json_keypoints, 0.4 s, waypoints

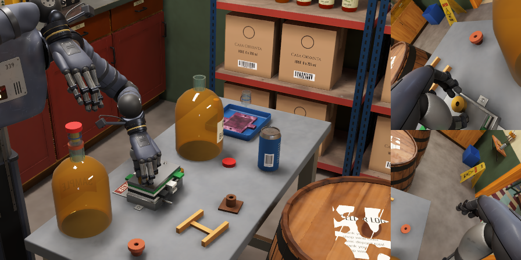R 494 34 459, 0 0 -100, 100 0 0, 96, tips 15 -12 123, 21 106 124, 4 106 125, -13 107 122, -28 104 102. L 412 249 93, 0 -1 -100, -97 23 -1, 36, tips 16 -21 124, 23 -72 125, 6 -72 125, -10 -40 66, -22 -39 60. Camera 1517 -562 987, -65 60 -47, 68 73 0
{"right": {"points": [494.0, 33.7, 578.9, 435.8, 33.7, 459.0, 551.8, 33.6, 458.8], "thumb": [14.9, -12.0, 123.1], "index": [21.1, 105.6, 124.2], "middle": [3.9, 106.3, 125.3], "ring": [-12.6, 106.7, 121.6], "little": [-28.2, 104.3, 102.2]}, "left": {"points": [412.1, 249.6, 213.4, 385.2, 255.1, 93.3, 439.7, 242.0, 93.6], "thumb": [15.6, -20.9, 124.0], "index": [23.1, -72.2, 125.1], "middle": [6.3, -71.9, 124.6], "ring": [-9.5, -40.3, 65.8], "little": [-21.5, -38.8, 59.9]}}

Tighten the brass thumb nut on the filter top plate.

{"right": {"points": [494.0, 34.0, 578.9, 435.9, 34.0, 459.0, 551.9, 34.0, 458.9]}, "left": {"points": [412.1, 248.7, 213.2, 384.8, 253.8, 93.2, 440.3, 244.0, 93.3], "thumb": [15.4, -21.0, 124.0], "index": [23.0, -72.4, 125.0], "middle": [6.3, -71.8, 124.6], "ring": [-9.6, -40.4, 65.9], "little": [-21.4, -38.7, 59.8]}}
